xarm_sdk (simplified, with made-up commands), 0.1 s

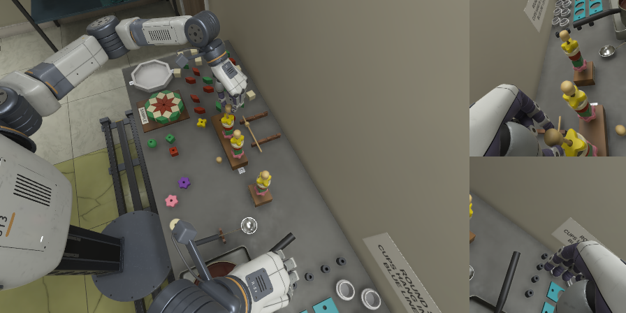R 575 -199 278, 0 0 -100, 98 20 0, 70, tips 15 5 124, 21 89 126, 4 90 126, -12 90 121, -28 92 108. L 595 259 210, -7 -6 -100, -67 74 0, 10, tips 15 -28 125, 15 -62 126, 6 -44 72, -10 -40 64, -22 -40 58. Camera 536 -194 773, 7 44 -89, 98 -18 -1
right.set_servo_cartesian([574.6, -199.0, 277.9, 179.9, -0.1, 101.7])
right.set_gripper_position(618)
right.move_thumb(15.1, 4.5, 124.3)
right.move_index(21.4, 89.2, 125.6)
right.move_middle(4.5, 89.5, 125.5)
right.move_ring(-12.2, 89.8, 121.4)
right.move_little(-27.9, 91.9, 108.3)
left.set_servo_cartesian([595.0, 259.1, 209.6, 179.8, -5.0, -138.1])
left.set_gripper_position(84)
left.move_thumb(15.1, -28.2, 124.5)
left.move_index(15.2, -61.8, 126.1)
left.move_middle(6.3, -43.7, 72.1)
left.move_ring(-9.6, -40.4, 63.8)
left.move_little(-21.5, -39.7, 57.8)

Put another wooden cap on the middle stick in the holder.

right.set_servo_cartesian([574.3, -199.1, 278.1, 179.9, -0.1, 101.6])
right.set_gripper_position(620)
right.move_thumb(15.2, 4.6, 125.0)
right.move_index(21.4, 89.4, 125.6)
right.move_middle(4.5, 89.7, 125.5)
right.move_ring(-12.1, 90.0, 121.4)
right.move_little(-27.8, 91.9, 108.3)
left.set_servo_cartesian([589.5, 254.7, 203.6, 179.3, -5.0, -138.0])
left.set_gripper_position(0)
left.move_thumb(15.2, -31.4, 123.8)
left.move_index(15.6, -59.4, 125.9)
left.move_middle(6.3, -43.5, 71.8)
left.move_ring(-9.7, -40.4, 64.2)
left.move_little(-21.0, -39.7, 58.0)
